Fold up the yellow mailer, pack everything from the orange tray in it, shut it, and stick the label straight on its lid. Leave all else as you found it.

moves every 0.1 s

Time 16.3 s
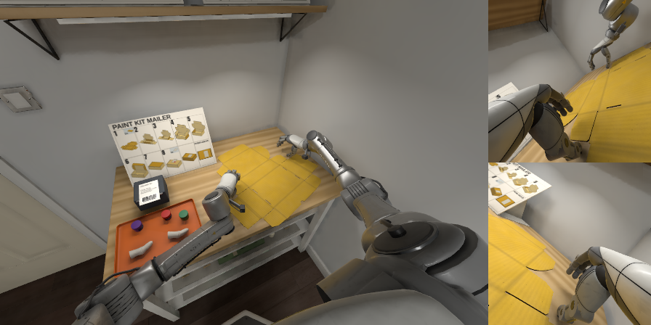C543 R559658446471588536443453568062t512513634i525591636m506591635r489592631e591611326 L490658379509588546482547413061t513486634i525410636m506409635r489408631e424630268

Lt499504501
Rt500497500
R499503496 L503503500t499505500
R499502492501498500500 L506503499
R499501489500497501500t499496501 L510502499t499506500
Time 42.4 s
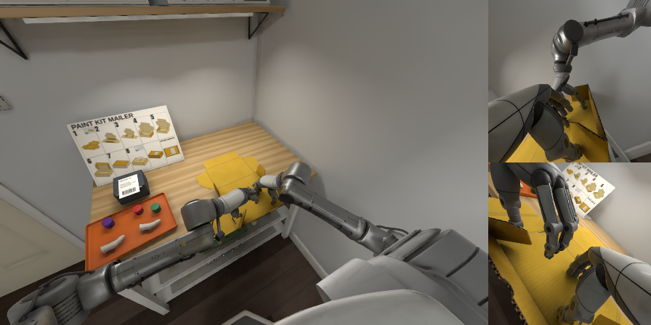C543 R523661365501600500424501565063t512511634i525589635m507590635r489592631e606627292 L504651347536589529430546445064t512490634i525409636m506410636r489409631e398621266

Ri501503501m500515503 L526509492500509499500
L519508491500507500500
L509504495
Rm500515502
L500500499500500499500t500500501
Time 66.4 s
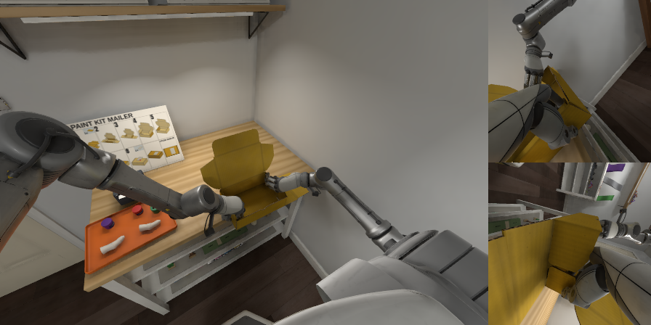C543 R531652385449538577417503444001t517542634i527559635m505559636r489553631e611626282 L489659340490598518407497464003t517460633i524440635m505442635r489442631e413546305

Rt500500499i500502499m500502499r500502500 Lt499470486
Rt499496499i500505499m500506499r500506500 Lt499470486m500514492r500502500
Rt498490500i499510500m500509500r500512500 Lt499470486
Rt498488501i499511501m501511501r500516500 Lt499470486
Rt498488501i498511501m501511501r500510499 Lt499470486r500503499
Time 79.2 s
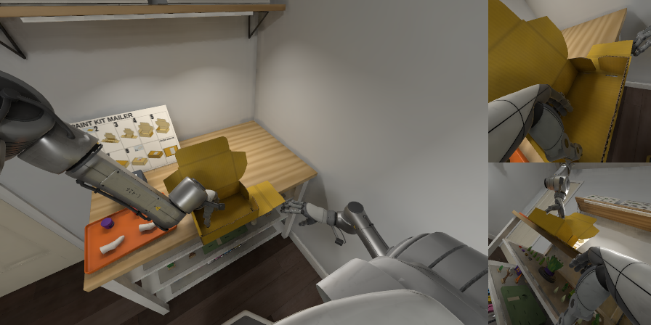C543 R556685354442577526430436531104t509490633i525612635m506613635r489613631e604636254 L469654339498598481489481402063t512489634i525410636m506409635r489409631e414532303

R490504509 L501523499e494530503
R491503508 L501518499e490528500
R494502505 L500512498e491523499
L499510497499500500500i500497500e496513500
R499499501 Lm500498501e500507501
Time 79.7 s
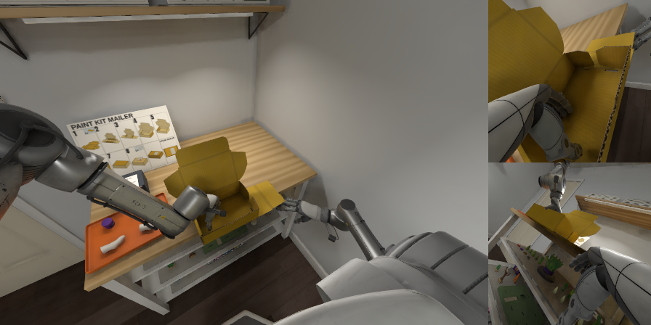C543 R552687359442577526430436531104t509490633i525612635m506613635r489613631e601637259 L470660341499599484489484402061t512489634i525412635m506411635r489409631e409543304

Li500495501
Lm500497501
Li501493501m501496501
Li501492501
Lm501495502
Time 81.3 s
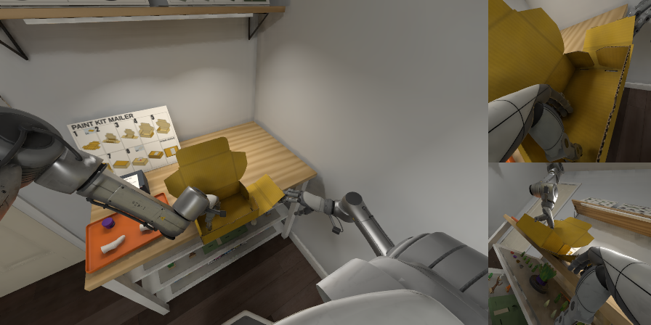C543 R550669360440576527431435530089t510498634i525602636m506604636r489606631e608633257 L470660341499599485489485402062t512489634i525412635m507410635r489409631e408543304

R490468507504482504500t501504500i500495500m500495500r500495500 Li502485500m501493502
R487470510505476505500t501504500i500495500m500495500r500495500
R484471510506473504500t501504500i500495500m500495500r500495500 Li502484499
R479470508507471503500t501504500i500495500m500495500r500495500
R475471506507471502500t501504500i500495500m500495500r500495500 Lm500492501
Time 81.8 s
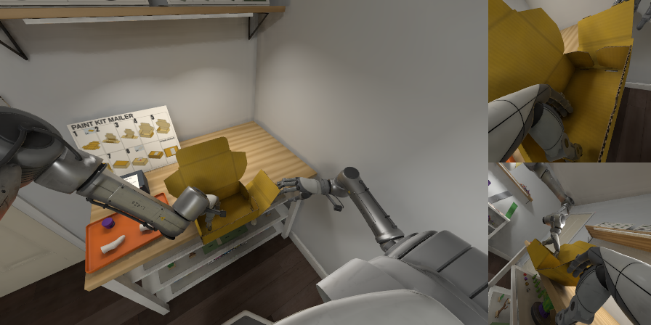C543 R543653362429570507430429495073t511505634i525594635m506594636r489598631e609629279 L469660341498599485489485402062t512489634i525412636m507410635r489409631e408543304

R471474504506470502500t501504500i500495500m500495500r500495500 Li502483499
R467477502506470501500t501504500i500495500m500495500r500495500
R462479499506470500500t501504500i500495500m500495500r500495500 Li502483499
R461483496506473500500t501504500i500495500m500495500r500495500
R465489492504480499500t501505500i500495500m500495500r500495500
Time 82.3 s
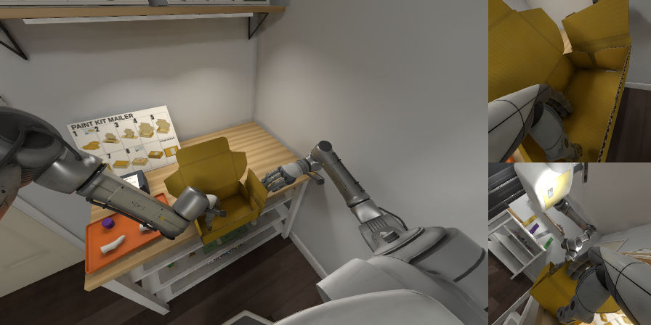C543 R526642362431570479444431454058t512511634i525586636m506584635r489590631e598624306 L470660340499599485489485402063t512489634i525411635m507410635r489409631e408543303

R470495489502489499500t501505500i500495500m500495500r500495500 Li502482498
R474501485t501505500i500495500m500495500r500495500
R476507483500499500500t501504500i500495500m500495500r500495500
R478516480t501504500i500495500m500495500r500495500 Li501483499
R480522481501500499500t501504500i500495500m500495500r500495500
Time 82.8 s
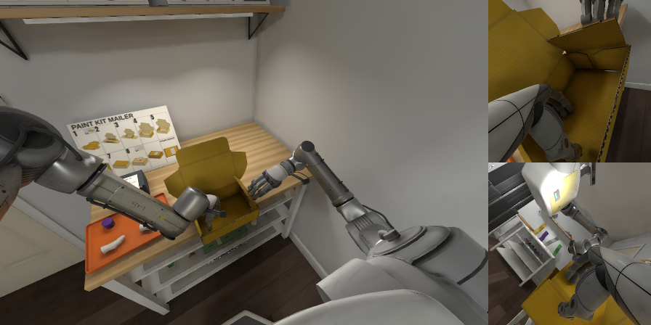C543 R513643354434570473449432447042t513518634i524577635m506576635r489581631e592628307 L470660340498599485489485402064t512489634i525408635m506409635r489409631e408543304

R486521487505502493500t501504500i501496500m500495500r500495500 Li501485499
R492515493509503487500t501504500i501496500m500495500r500495500e509498495 Lm501492502
R496511498511504484500t501504500i500501500m500495500r500495500e513494499
R497511499511504484500t501504500m501500500r500495500 Li501486500
R497512500511505484500t501504500r500495500
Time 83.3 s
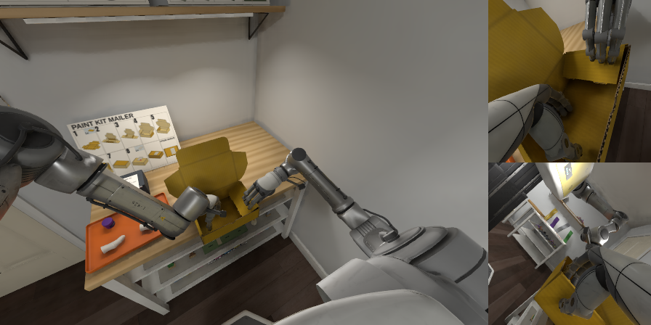C543 R509651351449585486435452442033t514524634i525576635m506571636r489573631e595628304 L470660341499599485488485402065t512489634i525408635m506409635r489409631e408543304

R497512500512505484500t501504500m500500499r500495500
R498511500512504484500t501504500r500495500 Li501487499m501493502
R499510501511504484500t500507499i500495499m500496499r500499500
R499509501511504485500t501520495i499487497m500492498
R499509501510504487500t503531488i499481494m500489496 Li500487499
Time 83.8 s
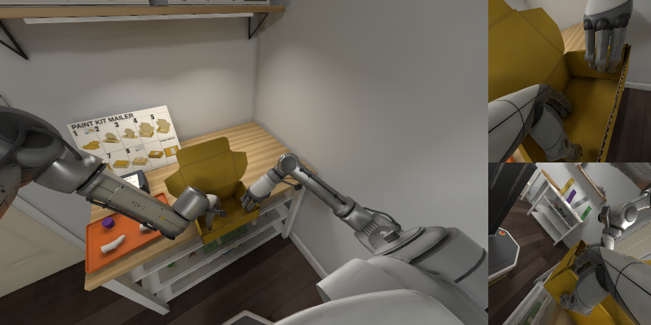C543 R509657352475597507421484441022t516533633i524572634m507569635r489568631e598625305 L470660341499599485488485402064t512489634i525408636m506409636r489409631e408543304

R499507501508503489500t502528488i499484495 Li500487499
R500506501506502491500t502528488i498484495m499490497r500499500 Li500488499
R501507502505502493500t502527489r500497500 Lm501493501
R502507503504501495500t502527489
R503507504t503528488m500490497
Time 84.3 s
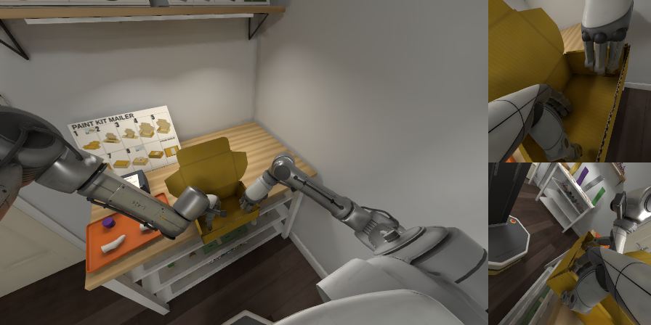C543 R510657353489598518418501443017t516536632i524570633m506568634r489566631e598625307 L470660341499599485488485402065t512489634i525407635m506408635r489409631e409543305

R504508505t503528488 Li500490499
Rt503527488 Li500491500
Rt502527488 Lm501495502
Rt502527488 Li500492500
Rt502527488
Rt502527488
Rt502527488 Li499493500
Rt502527488 Lm501495501
Rt502527488
Rt502527488 Li499494500m501495501
Rt502527488
Rt502527488 Lm501496501
Rt502527488
Rt502527488 Li499495500
Rt502527488
Rt502527488
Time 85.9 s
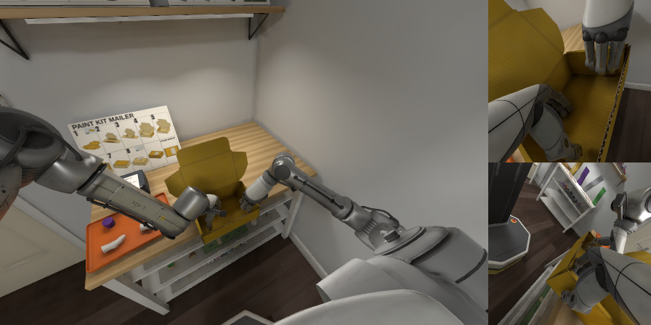C543 R510657353488598518418501443017t516537632i524570634m506569634r489566631e599624307 L470660341499599485488485402064t512489634i525408635m506409635r489409631e409543304

Rt502527488 Li499495500
Rt502527488 Li498496500
Rt502527488
Rt502527488
Rt502527488
R503507505t502527488 Li498497500
R503505505t502527488
R503502504t502527488
R503500504t502527488 Lm501495502
R503498503t502526488
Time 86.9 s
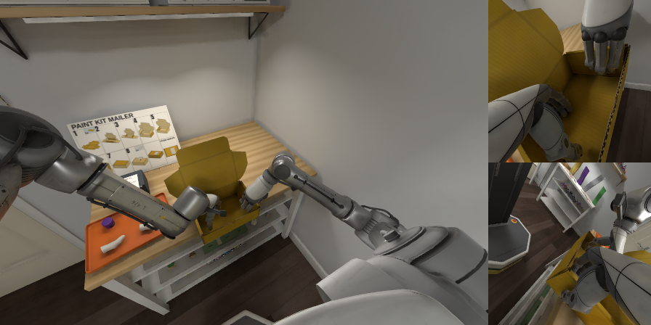C543 R510657353489598518418501443016t517538632i524570634m507569635r489566631e598624306 L470660341499599485488485402064t512489634i525409635m507410635r489409631e409543304

Rt502526488i499483495 Li499497501
Rt502525488
R501498501t502525489 Li499497501
Rt502524489
Rt502527488i498481494m499488496
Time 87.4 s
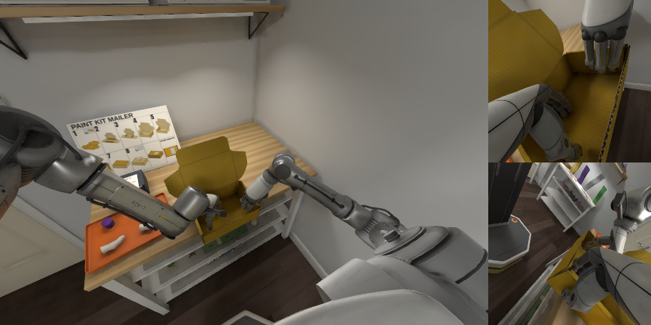C543 R511657353490598518418502443012t517540632i524568634m507566634r489566631e599624306 L470660341499599485488485402064t512489634i525409636m507410636r489409631e408543303

Rt502527488m499488496r500496500 Lm501494501
Rt502527488
Rt501522491i499488497m500492498r500496500 Li499497500m501493501
Rt501518493i499489497r500497500
Rt500515494i499491497m500494498
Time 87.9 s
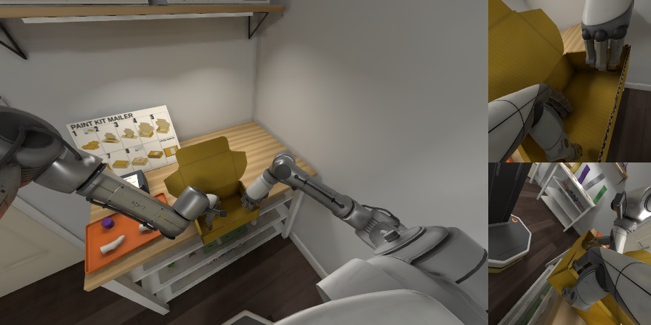C543 R511656353490598518418502443005t517542632i525563634m506562635r489561632e599624306 L470660341499599485488485402064t512489634i525409635m507410635r489409631e408543303

Rt500516494 Li500498500
Rt501518493i499489497m500492498r500498500
Rt501519493r500496498
Rt501520491i498488496m500492497r500495498 Lm500493501
Rt501524489i498486495m500491496
Rt502527486i498484493m499490495
R500501500t502529486 L498501496
R500502500t502529486i497484493m499489495 L498488496
R500503500t502528486 L500472499497501500500i500501501e509466499
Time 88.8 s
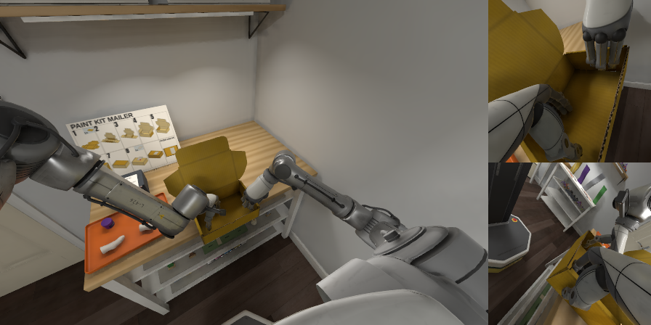C543 R511656353490598518418502443004t517542633i524562634m506561635r489560631e599623306 L470657339498599483488483402068t512489634i524407636m507403636r489409631e409541302

R500504499t502529485m500490495 L504460503498503500500i500502500m500502500
R500505498t502529486 L508459506500511500500m500505499
Rt502528486 L511464510501521500500m500505499
Rt502528486 L513470515501528500500
Rt502529486r500497499 L516474518501530499500
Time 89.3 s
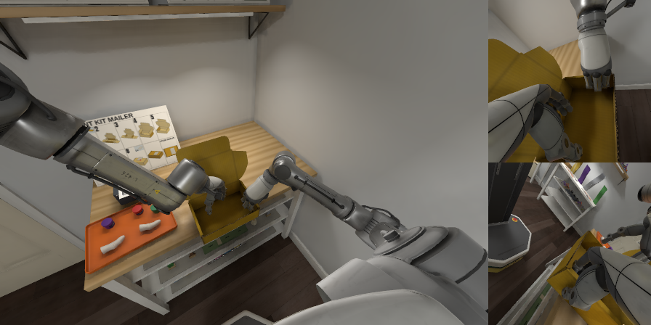C543 R511657353489598519418502443003t517542632i524562634m506561634r489559631e599624306 L474640344494599485464483408064t512489634i524409635m507408635r489409631e413522301

Rt502529486 L521481520502530499500m500501500
Rt501528486 L524488523503529499500
Rt501528486 L527497525503528499500
Rt501528486 L529505526504526498500
Rt501528486 L527509524504523498500
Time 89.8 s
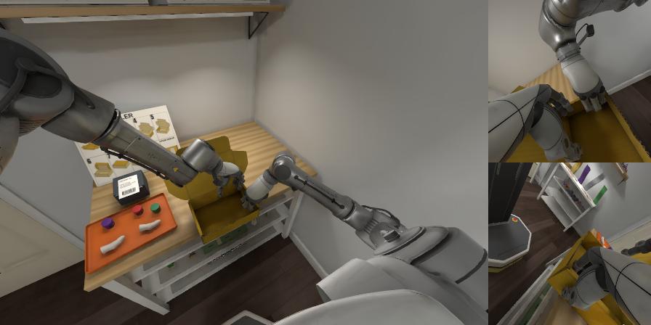C543 R511657353489598519418502443003t517542632i524562634m506561634r489559631e599624306 L488636358489599494421488440064t512489634i524409635m507409635r489409631e427520303

Rt501528486 L523509520503519498500
Rt501528486 L515506513502513499500
Rt501528486 L507503505
Rt501528486
Rt501528486
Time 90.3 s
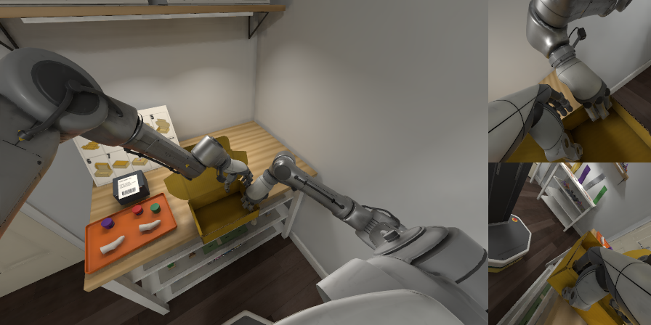C543 R511657353489598519418502443003t517542632i524562634m506561634r489559631e599624306 L494639362490599498412490453064t512489634i524409635m507409635r489409631e434526306

Rt501528486
Rt501528486r500498499
Rt500528486
Rt500528486 L498499499
Rt500528486
Rt500528486i499484493
Rt500528486
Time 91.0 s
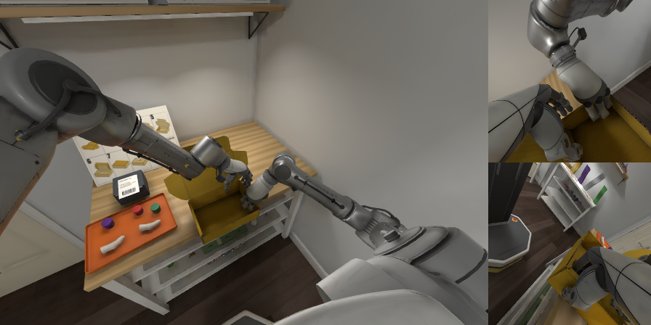C543 R511657353489598519418502443003t517542632i525562634m506561634r488559631e599624306 L494638362490599498412490453064t512489634i524409635m507409635r489409631e433526306

Rt500528486
Rt500528486r500499500 L500501499
Rt500528486 L500508500
Rt500528486 L499513501
Rt500528487i497483493r500498499 L498514501
Rt500528487 L499511500
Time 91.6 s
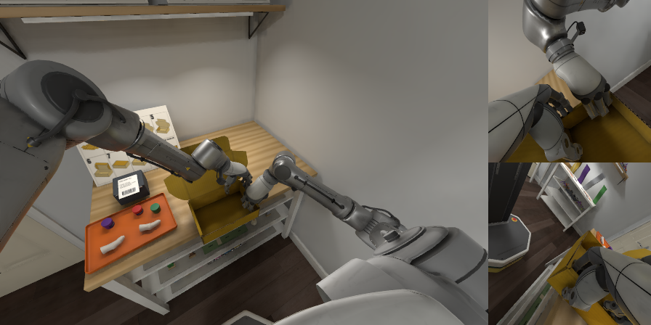C543 R510657353489598519418502443003t517542632i525562634m506561634r488560631e599624305 L493642363490599498412490453064t512489634i524409635m506410635r489409631e433530306

Rt500528487 L499511498
Rt500528486 L498513496i501500500
Rt500528486 L496516495
Rt500528486 L495518495m500498501
Rt499528486 L495520494i501499501
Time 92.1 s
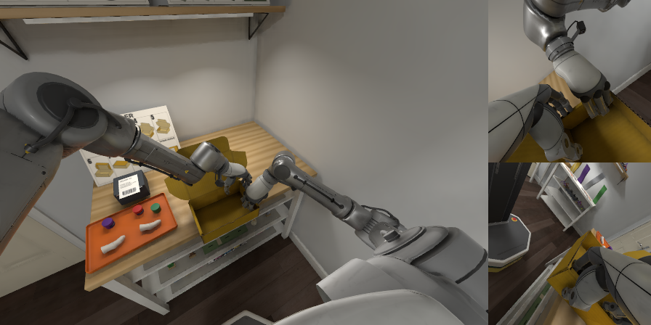C543 R510657354490598519418502443004t517542632i525562634m506561635r488560631e598624307 L493643364493600500412494452063t512489634i524409634m507410634r489409631e429534308

Rt499528486 L495521494i501500502m500498502
Rt499528486
Rt499528486r501498500
R501504499t499528486i497483492 Li501501502m499499502
Rt499528486
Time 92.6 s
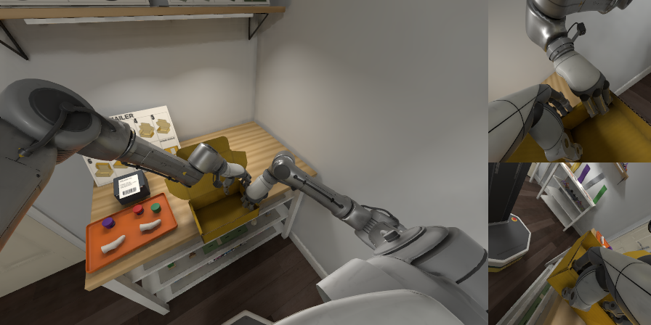C543 R510657354490598519418502443004t517542632i525562634m506561635r489560632e598624307 L493644365496600501412497452064t512489634i525408635m507409635r489409631e426535308

Rt499528486r500497499 Lm499499502
Rt499528486
Rt499528486 L498519495t500498500i501502500m499502501r500502500
Rt499528486 L499510496t501495500i500504500m499505500r500505500
Rt499528487 L500500496
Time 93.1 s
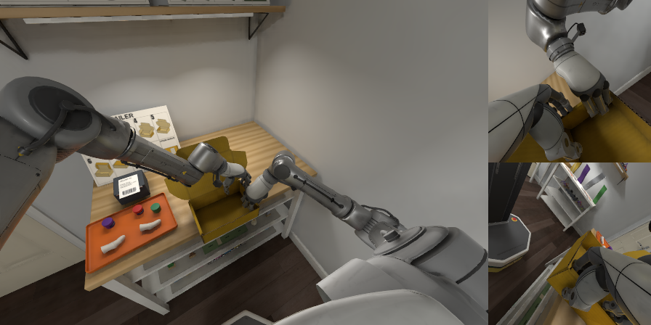C543 R510657354489598519418502443004t517542632i525562634m506561635r489560632e598624307 L493643364495600500412495452061t513486634i524409635m507409635r489412631e426535307

Rt499528487 L501490497t501495500i500505500r500505500
Rt499528487 L500481495498499504500m500505500
Rt499528487 L494477490499496502500i500504500m500504500
R501504501t499528487 L484480481500492500500t500498500i500502500m500501500
R502504509t499528487 L472485469501486498500t501490499i500506500m500503500
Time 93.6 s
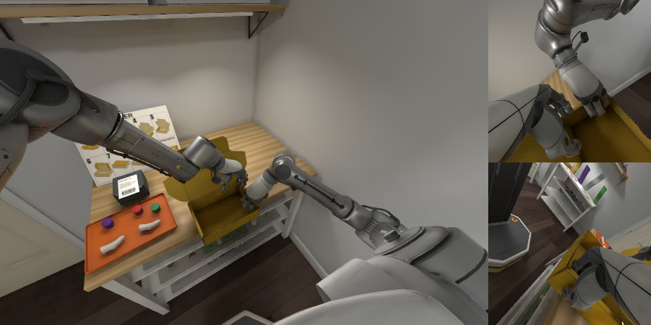C543 R510657354489598519418502443004t517542632i525562634m506561635r489560632e598624306 L489634358492600498417492446050t513481634i525415635m506415635r489416631e426523304

R505503519t499528487 L462489459501481496500t500501500i500501500m501500500e431499480
R506504525t499528487 L459491455501479496500t500503500i500501500m500501500
R507504527t499528487 L462492458501480496500
R508504527t499528487e491496513 L471494466500485497500
R508504528t499528487 L478497477500488498500
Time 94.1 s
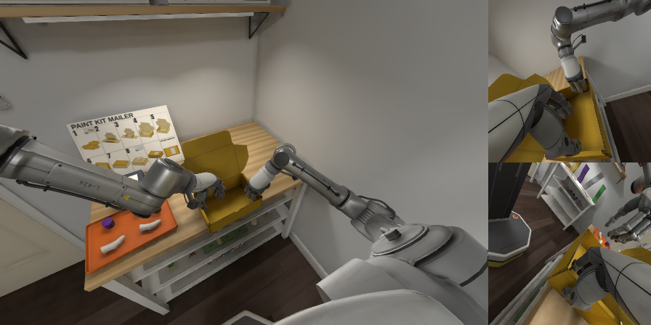C543 R514657367489598518418502443004t517542632i525562634m506561635r489560632e597621312 L472630339499600499438499422049t513482634i525417636m506417635r489416631e394525293

R507504528t499528487 L477501491500487499500
R508504528t499528487m499489495 L470506501499483500500
R507504527t499528487 L457510506499475500500
R507504527t499528487 L446511507500469500500e478512485
R506504524t499528487m500489495 L438512505500466500500
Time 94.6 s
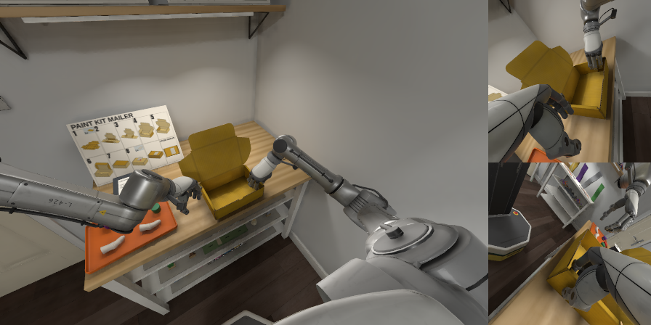C543 R518657381489598518418502443004t517542632i525562634m506561635r489560632e593617319 L451634340501600499475499403049t513482634i525417636m506417635r489416631e381530285

R505504520t499528487i496483492 L435511502500466501500
R503504511t499528487 L434510496500468501500e475509477
Rt499528487 L434508491500470501500e476505475
Rt499528487i499483493 L437507489500471501500e480505477
Rt499528487 L444509489500474501500e483507480
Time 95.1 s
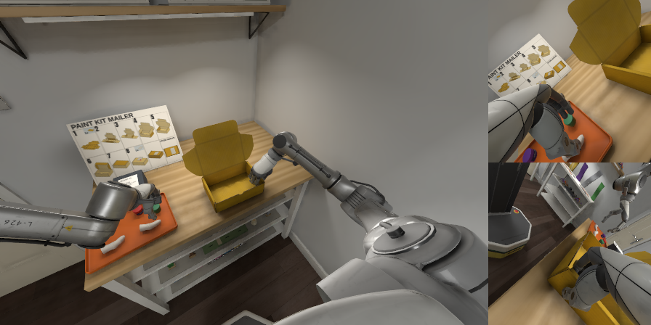C543 R519657385490598519418502443004t517542632i522562634m506561635r489559632e592615322 L418638338501600499529499404049t513482634i525417636m506417635r489416631e368534273

Rt498528487 L462515493500484501500e490513489
Rt498528487 L479520496500493501500e494517496
Rt498528487 L492515498e499513501
Rt498527487
Rt498527487
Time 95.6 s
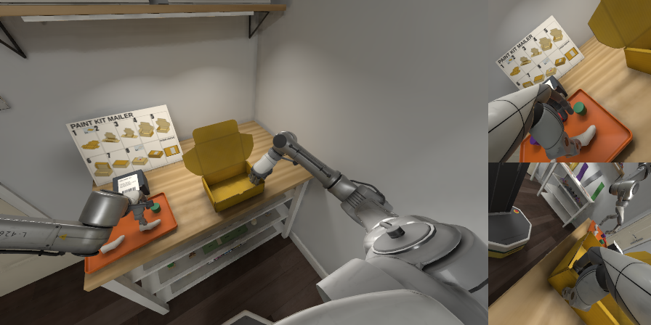C543 R519656385490598519418502443004t517542632i523562634m506561635r489559632e592615322 L410644337501600499539499408049t513482634i525417636m506417635r489416631e365539269

Rt498527487
Rt498527487
Rt498527487
Rt497527487 L501499500
Rt497527487
Rt497527487
Rt497527488
Rt497527488
R500499499500500500500t497527488
Rt497527487
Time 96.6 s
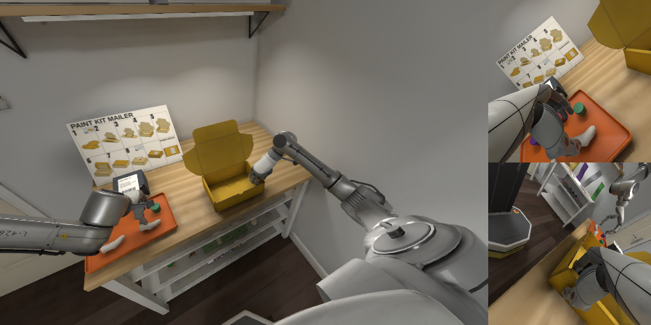C543 R519656385490598519418502443004t517542632i523562634m506561635r489559632e592615322 L410644337501600499539499408049t513482634i525417636m506417635r489416631e365539269

Rt497527487
R500500499t497527487
Rt496527487
Rt497516494i500490496m500494497r500499500 L500505499t500497500i500503500m500503500r500503500
Rt500501500i500499500m500499500r500499500 L500516499500498500500t501494500i500507500m500506500r500506500
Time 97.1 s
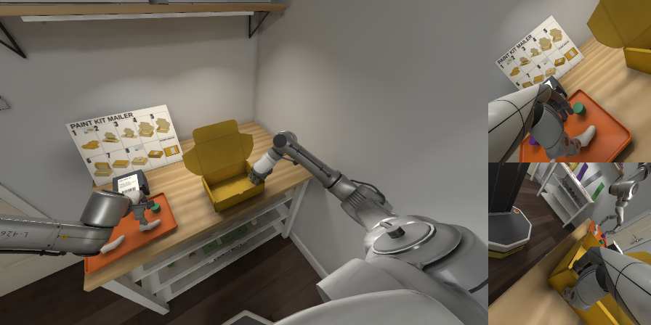C543 R519656385490598519418502443004t517541632i523563634m507561635r489560632e592615322 L410645337501600499539499408046t513481634i525418636m506418635r489418631e365539269

Rt500499500i500501500m500501500r500501500 L500526498500497500500t501491500i500510500m500509500r500509500
L500531498500497500500t502490501i500510500m500510500r500510500e504528508
Rt500500499i500501500m500501500r500502500e497501501 L500530498t501491501i500510500m500511500r500511500e505525508
Rt500499500m500501500e497501500 L501527499t501491500i500510500m500511500r500511500e504523506
R500494499t499496500i499504500m500504500r500504500 L500519499t502490500i500506500m500505500r500505500e503517504
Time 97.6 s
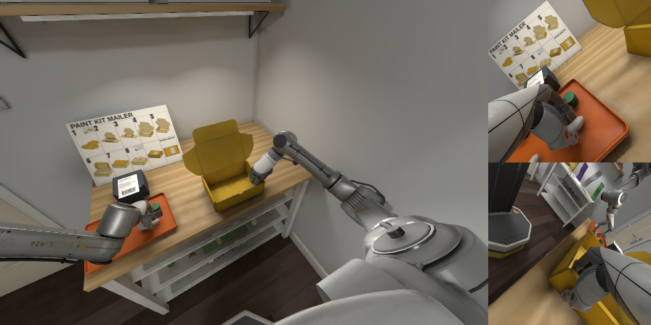C543 R519656385490598519418502443009t517539632i523565635m506563635r489562632e592615322 L410660337501600499542499409019t515469635i525433636m506434636r489433632e366551272

R500484499t498489501i500511500m500512499r500509499 L500510498t500499500i500501500m501500500r499500500e502512503
R500471499t498487501i501515500m500513500r500510499 Lt501491497i500505498m500500499r500502499
R500461500t498487501i502514501m500513500r500514500 L499504498t502484494i499509496m500503498
R501458504498503501500t499491501i502508501r500512500 Lt502478493i498512496m499505498
R505465509495510503500i501502501 Lt502479493r500503499
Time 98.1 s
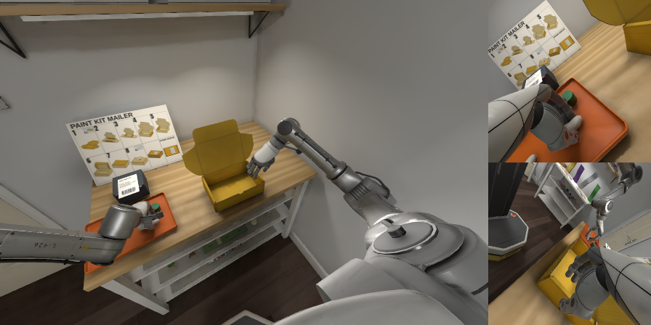C543 R520640386489598518416501446043t514522634i525583635m507580635r489580631e593610325 L410660337501600500542499409017t516467634i524434635m506434635r489433631e366553272

R509475515493518505500i500499500 Lt502480494
R511485518491523507500i500498500 Lt502480493
R512491520490526508500 Lt502480494
R513494522489527508500 Lt502480494
R513494522490526508500 Lt502480494
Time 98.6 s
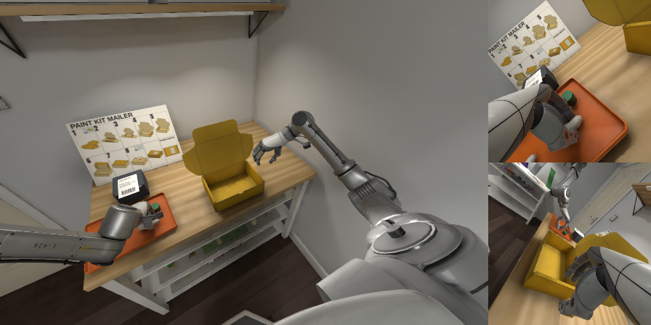C543 R526634396482598506402483487044t514521634i525581636m507581635r489581631e596609324 L410660337501600500542500409017t516467634i524434635m506434635r489433631e366553272

R512495521491525507500 Lt502480493
R510496516493520506500 Lt502480494
R505497508496511503500 Lt501480494
Lt501480494
Lt501480494r500504499
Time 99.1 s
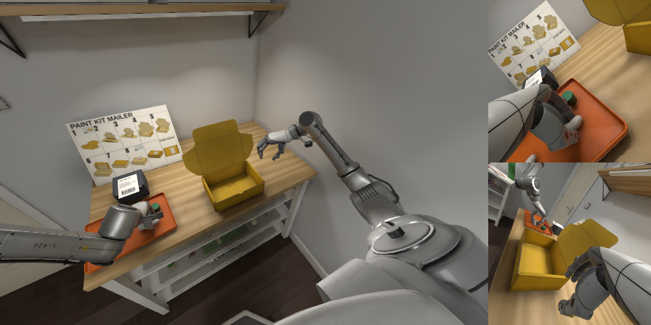C543 R529632401476597502404476511044t514521634i525581636m507581635r489581631e597610322 L410660337501600500542500409017t516467634i524434635m506434635r489433631e366553272

R499499498501500500500 Lt501480494
Lt501480494
Lt501480494
Lt501480494
Lt501480494
Lt501480494
R499499498 Lt501480494
Lt501480494
Lt501480494
R499499499 Lt501480494
L499501497t501480494
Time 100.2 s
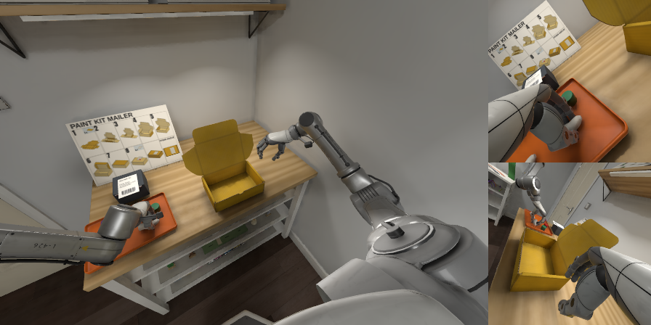C543 R529632401476597503404476511044t514521634i525581636m507581635r489581631e597611322 L410660337501600500542499409017t516467634i524434635m506434635r489433631e366553272

L499489497t501480494
L500473499t501481494
L508455503t500481493e504463503
L519447508500502500500t500481493e511457509
L537454517500508500500t500481493e520464519
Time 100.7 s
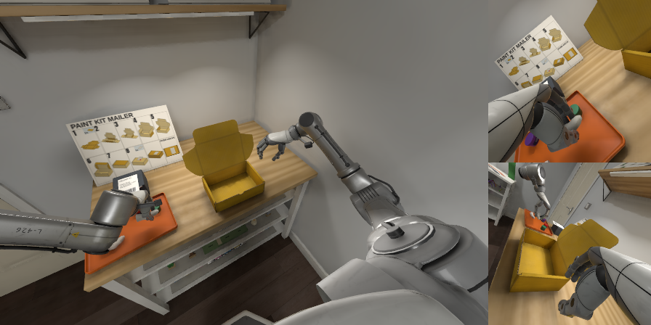C543 R529633401476597503404476511044t514521634i525581636m507581635r489581631e597611322 L415643339501600500540499408017t516467634i524434636m506434635r489433631e367541273

L553468525499514500500t500481494e531477530
L563481531500516500500t500481494e539488538
L566489532500515500500t500481494e543494539
L565493532500512500500t500481494e548499539
L565496532500510500500t500481494e551503537
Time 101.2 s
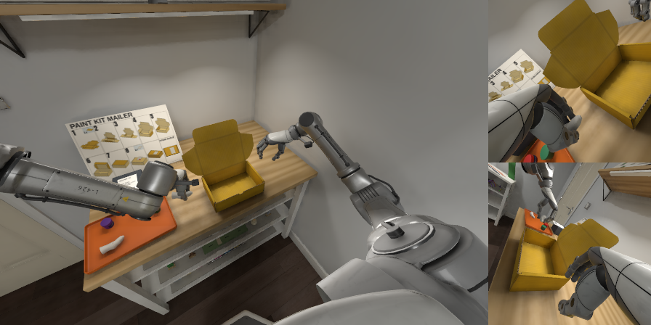C543 R529633401476597503404476511044t514521634i525581636m507581635r489581631e597611321 L448636354500600498517498401017t516467634i524434636m506434635r489433631e387533289

L565497533501508500500t500481494e552509534
L565499533501507500500t500481494e553511530
L565500534501507499500t500481494e557511527
L565500534501507499500t500481494e559511523
L565499533502507500500t500481494e560514519
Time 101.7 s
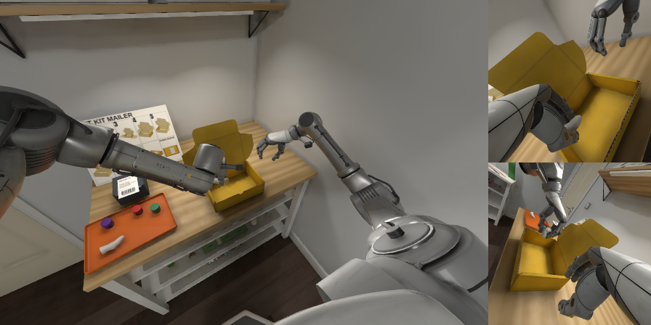C543 R528633401476597503404476511044t514521634i525581636m507581635r489581631e597611321 L482636372500600497503497400017t516467634i524434636m506434635r489433631e415537304

L564500532502507500500t499481494r500505498e562516515
L556507529502506499500t499481494e557524511
L544516523502504499500t499481494r500504498
L526530513t499481494e525550503
L509540505502501500500t499481494i500511496e506563499
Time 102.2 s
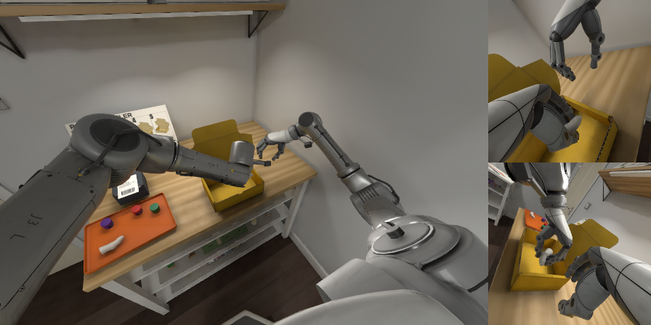C543 R528632401476597503404476511044t514521634i525581636m507581635r489581631e596611321 L504645383500600498495498400017t516467634i524434635m506435635r489433631e440549308

L499542500t499481494r500503499e496566495
L496536499t499481494e496558492
L497529498t499481495e499547491
L498522498t499481494i498510497e501537492
L498512499t499480494e502523494
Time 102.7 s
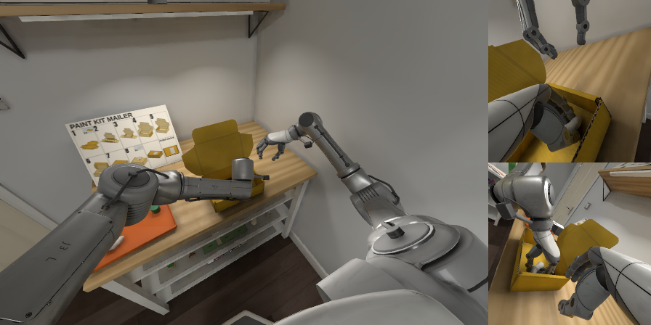C543 R528633401476597503404476511044t514521634i525581636m507581635r489581631e596611321 L505661383500600499495499400017t516468634i525434635m506435635r489433631e439575305

L498504499t499480494
Lt499480494
Lt499480494
L499499499t499481494
Lt499481494
Lt499481494
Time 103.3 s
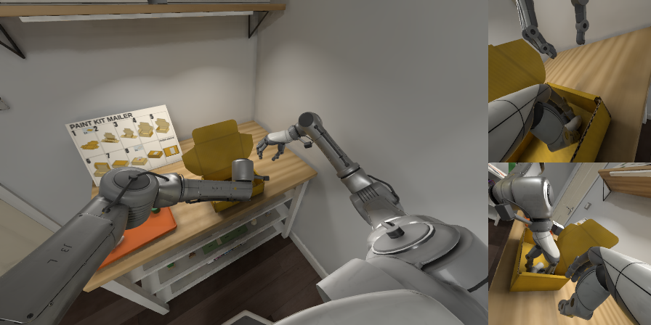C543 R528633401476597503404476511044t514521634i525581636m507581635r489581631e596611321 L505661383500600499495499400017t516468634i525435635m506435635r489433631e439577305

Lt499480494
Lt499482495i499509497m500503499
Lt499492498i500504499m500501500r500501500
Lt500501500i499500500m500499500r500499500
Li500499500
Li500499500r500499500
